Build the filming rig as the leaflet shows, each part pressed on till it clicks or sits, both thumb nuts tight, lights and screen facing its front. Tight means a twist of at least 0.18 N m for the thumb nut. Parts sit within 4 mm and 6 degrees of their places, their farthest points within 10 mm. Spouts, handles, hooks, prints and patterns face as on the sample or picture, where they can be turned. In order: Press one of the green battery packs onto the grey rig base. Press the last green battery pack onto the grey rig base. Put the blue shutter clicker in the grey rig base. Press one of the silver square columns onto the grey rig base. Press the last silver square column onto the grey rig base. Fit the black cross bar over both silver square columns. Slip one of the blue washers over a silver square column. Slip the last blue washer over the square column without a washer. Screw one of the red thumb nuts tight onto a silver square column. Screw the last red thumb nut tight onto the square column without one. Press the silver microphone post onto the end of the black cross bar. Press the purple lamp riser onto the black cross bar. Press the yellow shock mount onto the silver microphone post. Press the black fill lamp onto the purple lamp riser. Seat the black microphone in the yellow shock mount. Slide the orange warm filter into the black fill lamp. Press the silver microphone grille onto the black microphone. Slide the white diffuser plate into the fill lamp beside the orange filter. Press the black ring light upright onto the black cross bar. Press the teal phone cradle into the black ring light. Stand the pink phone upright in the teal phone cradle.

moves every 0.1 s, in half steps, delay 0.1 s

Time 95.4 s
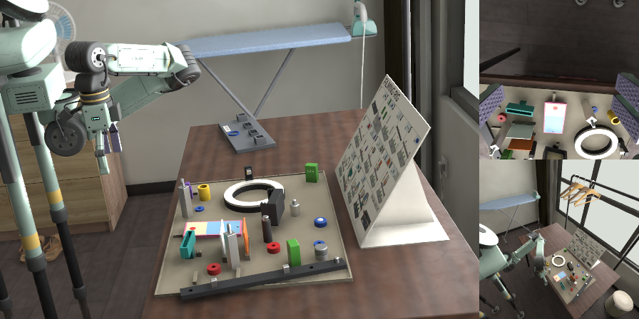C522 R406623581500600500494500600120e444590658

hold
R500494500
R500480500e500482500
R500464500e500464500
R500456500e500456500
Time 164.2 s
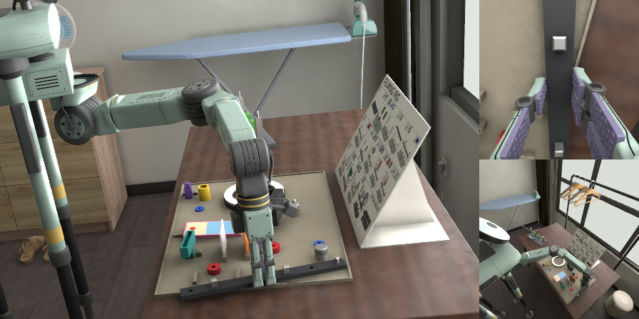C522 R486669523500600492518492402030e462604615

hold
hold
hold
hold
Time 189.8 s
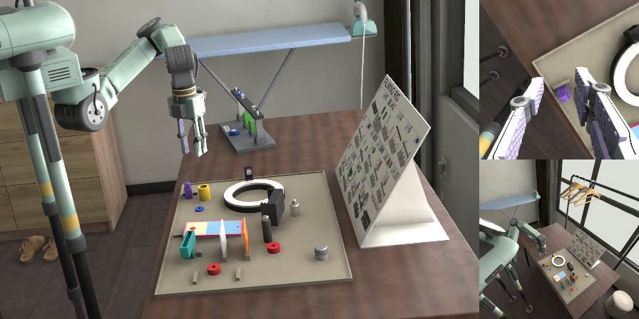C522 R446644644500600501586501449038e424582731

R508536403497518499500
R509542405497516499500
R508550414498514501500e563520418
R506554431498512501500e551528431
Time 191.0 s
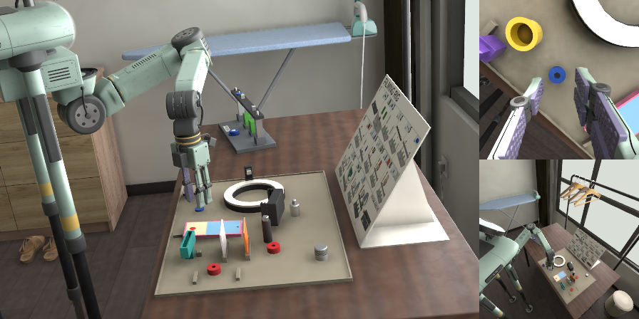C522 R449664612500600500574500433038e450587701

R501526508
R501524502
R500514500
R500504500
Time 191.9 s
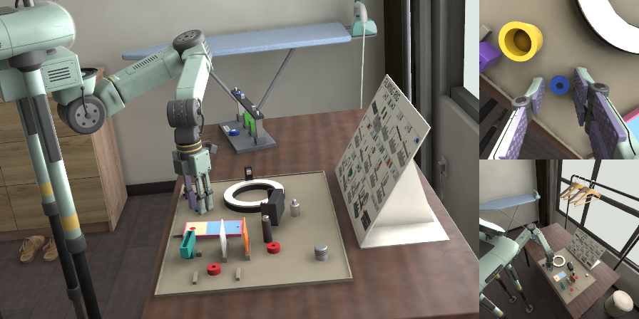C522 R449670613501600500574500433032e450589701

hold
hold
hold
hold
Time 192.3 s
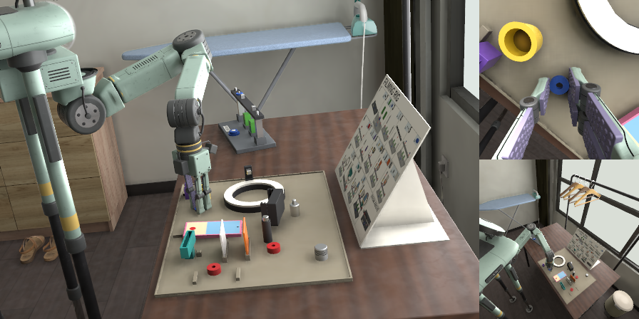C522 R449670613501600500574500433022e450589701

hold
hold
R501482502
R505462507500498500500
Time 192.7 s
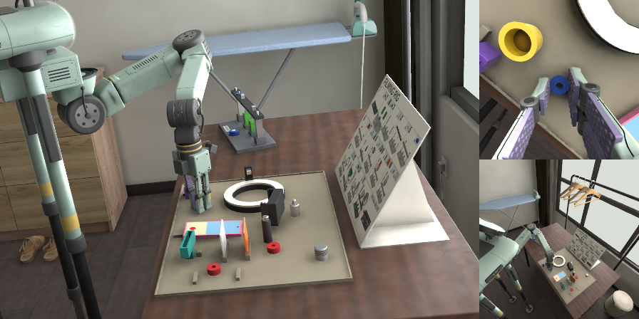C522 R449670613501600500574500433022e450589701

R511442524501492502500
R519428544501486502500
R528428567500482500500e453482567
R535440581500480500500e457520578
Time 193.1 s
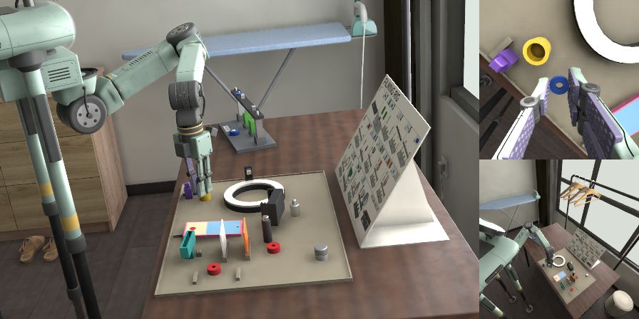C522 R451657618501600500578500437022e445583708

R541448589501476502500e453524578
R539458592501474502500e446506566
R541462596502474499500e440498561
R544468599502474499500
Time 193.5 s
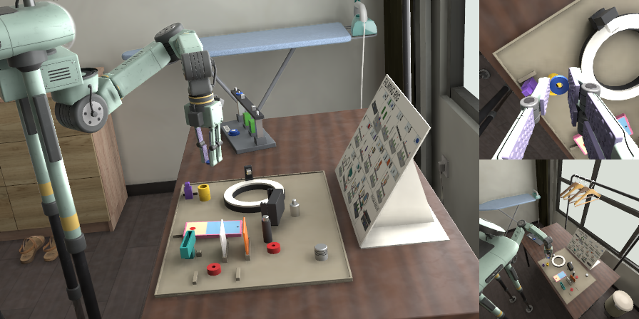C522 R459645637500600500587500451022e434586724

R544472599502474499500
R544474599500472500500
R542478599500472500500
R545480601502472499500
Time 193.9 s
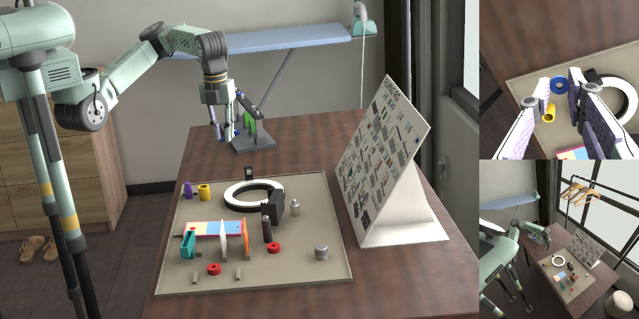C522 R469639659500600500595500470022e421586735

R546482602502472499500
R545484601502474499500e469506520
R542488598502474499500
R544492599502472499500
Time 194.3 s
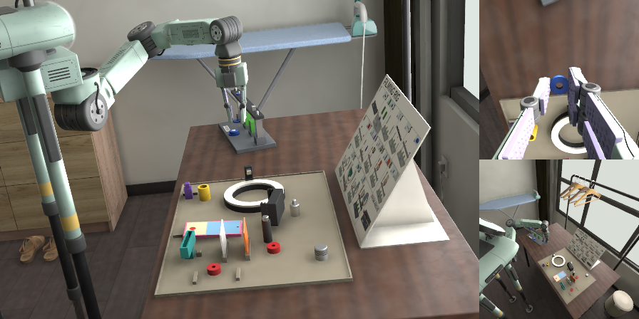C522 R478635681500600500600500490022e412586741

R545494601502472499500e481490505
R544496599502474499500e487488501
R541502589502476499500
R532510573502480499500
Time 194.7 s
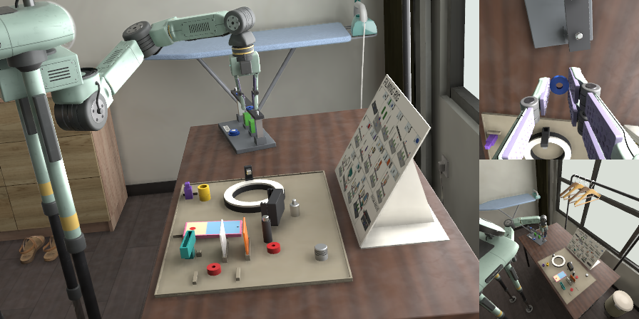C522 R488633703500600500599500511022e408585743

R522518547502488499500
R510520520
R503514503502498499500
hold
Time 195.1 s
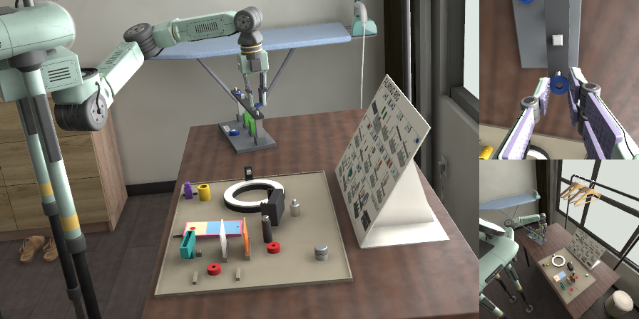C522 R493636715500600500598500521022e408587743

hold
hold
hold
R496508501
R494516502497500499500
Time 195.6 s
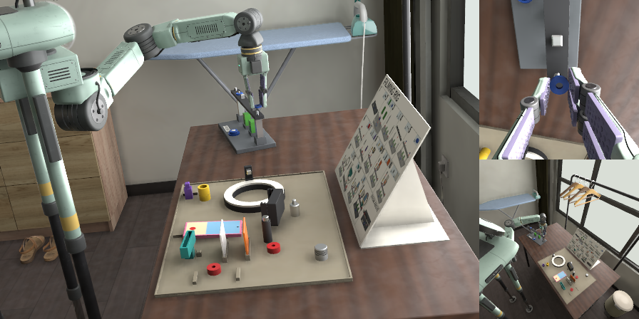C522 R493637714500600501598500522022e408587743

R494518502
R498518501
R500520500
R500520500
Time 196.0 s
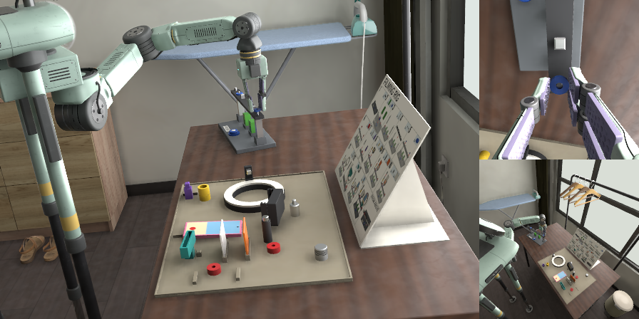C522 R492641715500600500598500522022e407589744

R500512500
R500504500
hold
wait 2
R501500502500500500512
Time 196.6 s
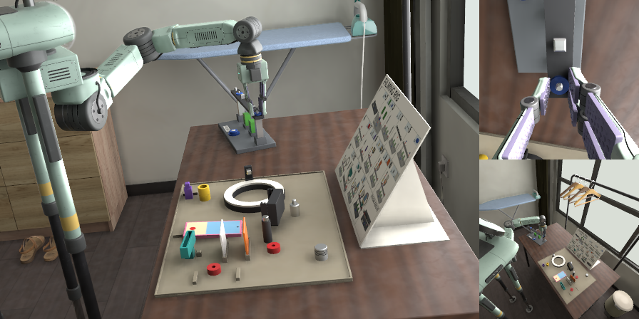C522 R492643715500600500598500522022e407590745

hold
hold
hold
R500496500
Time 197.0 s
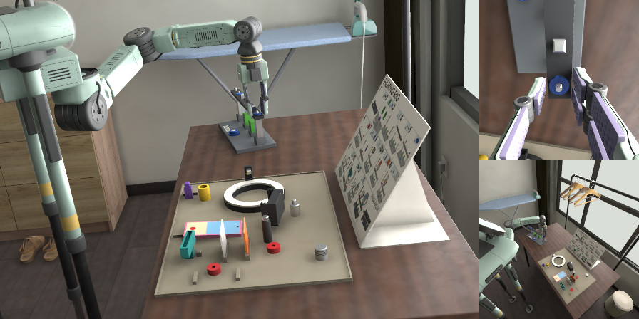C522 R492643715500600500598500522034e407590745

R500484500
R501470497
R498460488500502500500
R494458474500504500510
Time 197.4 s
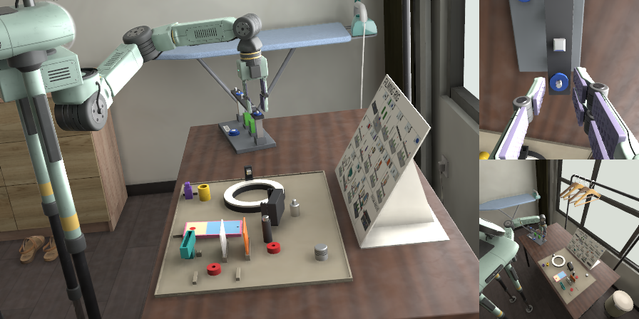C522 R492640715501600500598500522034e407589744

R490462446500508500500
R486470418500512500500
R483478404500516500500
R483484399500516500500
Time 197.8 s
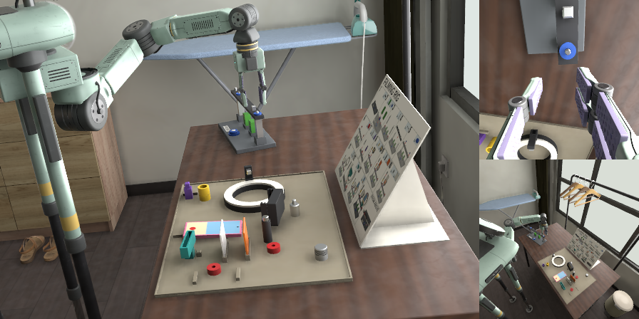C522 R490632703501600500599499516044e409583741

R482490398500516500500e535492478
R481494394498516501500
R481498394498516501500
R482498396500516500500
